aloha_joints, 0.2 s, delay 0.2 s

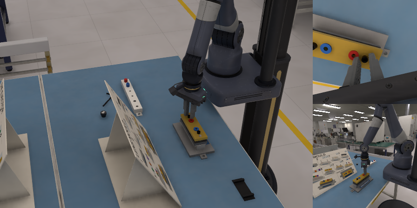R joints -43 34 116 -1 30 -168, 297 222 886, 1 0 -100, 54 -84 1, 19. Torso joints 543. Base. Camera 830 1494 1910, -24 -78 -58, -96 29 1
[-0.755, 0.600, 2.019, -0.015, 0.517, -2.941, 0.17, 0.543, 0.000, 0.000, 0.000]

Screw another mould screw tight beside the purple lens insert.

[-0.754, 0.598, 2.019, -0.016, 0.520, -2.942, 0.00, 0.543, 0.000, 0.000, 0.000]
